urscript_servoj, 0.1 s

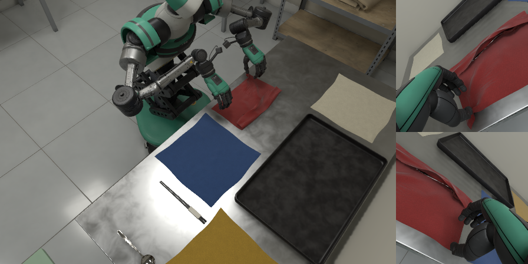R joints 95 54 -63 133 54 -95 69, 512 -128 51, 6 0 -100, 100 0 6, 45, tips 15 17 124, 21 77 125, 4 77 126, -13 78 122, -28 80 109. L joints 84 43 -54 132 45 -104 67, 509 93 47, 6 0 -100, -100 1 -6, 31, tips 15 -24 124, 21 -70 125, 4 -70 125, -13 -70 122, -28 -72 110. Torso joints 90. Base. Camera 1022 -824 1042, -39 42 -82, 73 68 0
servoj([1.6540, 0.9450, -1.0948, 2.3240, 0.9369, -1.6522, 1.2093]) # right
rq_move(135) # right
set_thumb([0.015, 0.017, 0.124]) # right
set_index([0.021, 0.077, 0.125]) # right
set_middle([0.004, 0.077, 0.126]) # right
set_ring([-0.013, 0.078, 0.122]) # right
set_little([-0.028, 0.080, 0.109]) # right
servoj([1.4718, 0.7420, -0.9441, 2.2983, 0.7896, -1.8119, 1.1726]) # left
rq_move(173) # left
set_thumb([0.015, -0.024, 0.124]) # left
set_index([0.021, -0.070, 0.125]) # left
set_middle([0.004, -0.070, 0.125]) # left
set_ring([-0.013, -0.070, 0.122]) # left
set_little([-0.028, -0.072, 0.110]) # left
set_torso([0.090])
set_base([0.000, 0.000, 0.0000])

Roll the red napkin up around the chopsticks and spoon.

servoj([1.6564, 0.9449, -1.0934, 2.3340, 0.9279, -1.6556, 1.2156]) # right
rq_move(122) # right
set_thumb([0.015, 0.014, 0.124]) # right
set_index([0.021, 0.079, 0.125]) # right
set_middle([0.004, 0.079, 0.126]) # right
set_ring([-0.013, 0.080, 0.122]) # right
set_little([-0.028, 0.082, 0.109]) # right
servoj([1.4770, 0.7426, -0.9390, 2.3069, 0.7885, -1.8174, 1.1750]) # left
rq_move(154) # left
set_thumb([0.015, -0.019, 0.124]) # left
set_index([0.021, -0.075, 0.125]) # left
set_middle([0.004, -0.075, 0.125]) # left
set_ring([-0.013, -0.075, 0.122]) # left
set_little([-0.027, -0.077, 0.110]) # left
set_base([0.000, 0.000, 0.0005])
